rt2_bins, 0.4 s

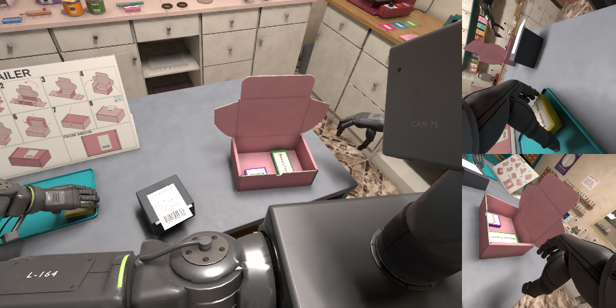R 463 -229 154, 13 12 -98, 72 67 17, 58, tips 13 4 105, 17 74 105, 4 74 105, -11 75 103, -23 76 92. L 387 547 25, 37 6 -93, -16 99 0, 81, tips 12 9 104, 18 -87 105, 3 -88 105, -10 -88 102, -24 -87 86. Base. Camera -29 213 685, 65 -12 -75, -13 -99 5

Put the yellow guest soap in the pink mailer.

0 128 128 128 128 128 128 73 128 128 128 128 128 128 128 128 128 128 128 128 128 128 128 128 128 129 128 128 128 32 128 122 129 128 132 128 128 133 128 128 134 128 128 131 130 128 128 128
